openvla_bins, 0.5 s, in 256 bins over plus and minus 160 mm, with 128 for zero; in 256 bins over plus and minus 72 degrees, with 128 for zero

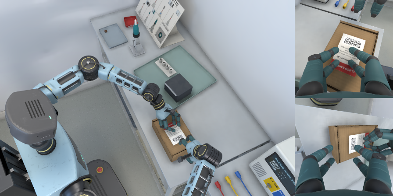R 180 229 1063, -21 9 97, -38 -93 1, 49, tips 19 -33 131, 19 32 131, -19 32 131, -19 -33 131. L 130 141 1160, 51 75 41, -67 65 -35, 22, tips 19 19 131, 19 -19 131, -19 -19 131, -19 19 131. Base. Camera 1174, 0 -51 -86

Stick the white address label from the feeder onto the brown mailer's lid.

138 154 91 128 128 128 113 128 128 128 128 128 128 128 128 128 128 128 128 141 151 113 128 128 128 50 128 128 128 128 128 128 128 128 128 128 129 128 128 128 128
